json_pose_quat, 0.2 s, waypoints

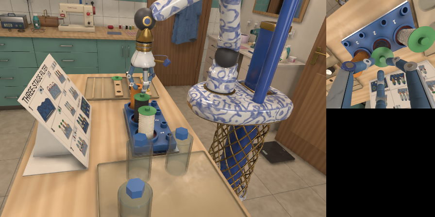R 483 116 195, 0 0 -100, 85 53 0, 30, tips 0 -23 146, 19 12 146, -20 12 146. Base. Camera 649 897 552, -28 -83 -49, -96 27 9
{"arm": {"position": [0.483, 0.116, 0.195], "rotation": [0.001, 0.485, 0.874, 0.000], "gripper": 0.030, "thumb": [0.000, -0.023, 0.146], "index": [0.019, 0.012, 0.146], "middle": [-0.020, 0.012, 0.146]}, "base": [0.000, 0.000, 0.000]}

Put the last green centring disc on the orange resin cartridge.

{"arm": {"position": [0.488, 0.072, 0.199], "rotation": [0.000, 0.486, 0.874, -0.001], "middle": [-0.020, 0.011, 0.146]}}
